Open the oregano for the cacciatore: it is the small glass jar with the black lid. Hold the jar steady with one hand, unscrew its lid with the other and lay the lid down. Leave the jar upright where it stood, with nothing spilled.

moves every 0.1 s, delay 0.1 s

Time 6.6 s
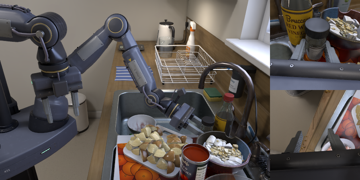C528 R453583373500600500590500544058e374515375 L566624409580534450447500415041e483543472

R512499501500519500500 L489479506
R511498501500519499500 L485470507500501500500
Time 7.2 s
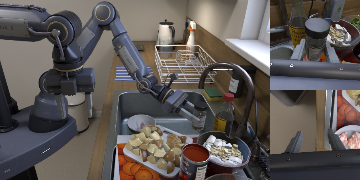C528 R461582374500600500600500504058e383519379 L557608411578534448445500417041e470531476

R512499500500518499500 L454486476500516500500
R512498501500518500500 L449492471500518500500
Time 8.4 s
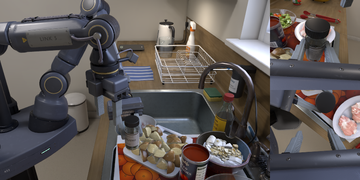C528 R484586374499600500567501426058e407536384 L494603376518534408402500481041e462526479

R504517500500515499500 L479501489499507500500
R500513501500511500500 L488500495499503500500
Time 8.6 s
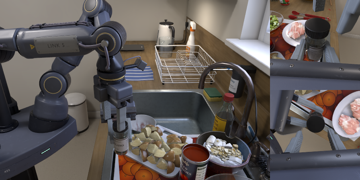C528 R486589373500600500560500420058e408536385 L489604373512534407401500487041e463527478

R499509500500507500500 L495500499500501500500
R498504500 L499499500
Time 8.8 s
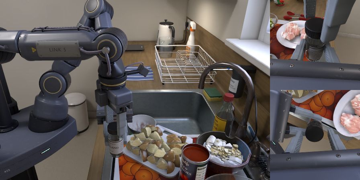C528 R486592373500600500553500415058e409537385 L486604372510533406401500490041e464528478

hold
hold
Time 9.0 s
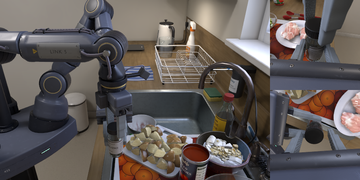C528 R486593373500600500550500413058e409537385 L486604372509534406400500490041e464528478

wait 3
R497498500
hold
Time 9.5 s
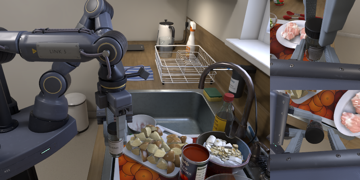C528 R486593373500600500550500414058e408537385 L486604372509534406401500490041e464528478

hold
hold
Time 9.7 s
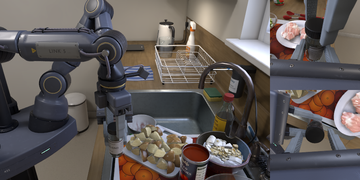C528 R486593373500600500550500414058e408536385 L486604372509534406401500490041e464528478

R498500500500501500460
R498500500500500500460
R499500500500500499460
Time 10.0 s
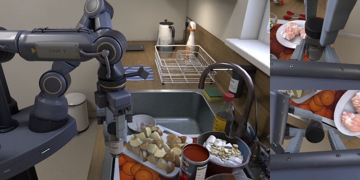C528 R486593373500600500550500413058e408536385 L486604372509534406401500490041e464528478

R499500500500500499460
R498499500499499500460
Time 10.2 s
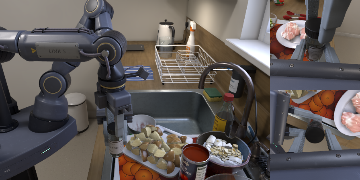C528 R486593373500600500550500413042e408536385 L487604372510534406401500490041e464528478

R498499500499498500490
R498499500500493500490
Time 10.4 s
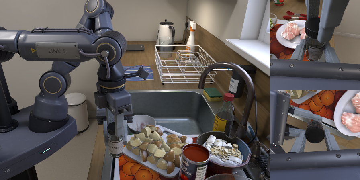C528 R486593373500600500550500414041e408536386 L486604372510534406401500490041e464528478

R498499500500486500490
R498500499500476500500
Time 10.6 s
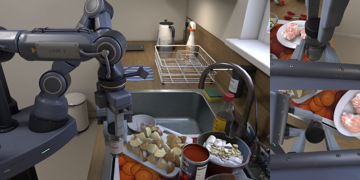C528 R486593374500600500553500415041e408536385 L487604372511534406401500488041e464527478

R497500499499465500500
R497499499499454500500
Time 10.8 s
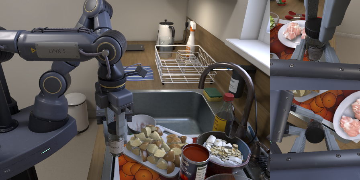C528 R486593374501600500564500423041e408536385 L487604372512534407401500487041e463527478

R498499500499448500500
R498499500500445501500
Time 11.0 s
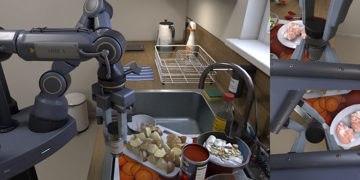C528 R486593374501600500584499446041e407536383 L487604372511534406401501489041e464527478

R498499500500446501500
R498498500500446500500
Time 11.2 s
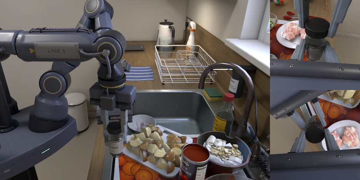C528 R486593373500600500600500493041e407536380 L486604372509534406401500490041e464528478

R498498500500447500500
R498498500500447500500
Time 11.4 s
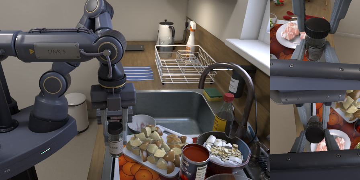C528 R486593373500600500595500532041e407536379 L486604372509534406400500490041e464527478

R498498500500447500500
R498498500500447500500
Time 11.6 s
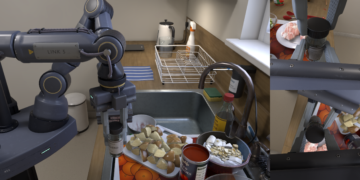C528 R486593373501600500575500566041e407536377 L486604372509534406400500490041e464527478

R498497500500447501500
R498497500500448501500
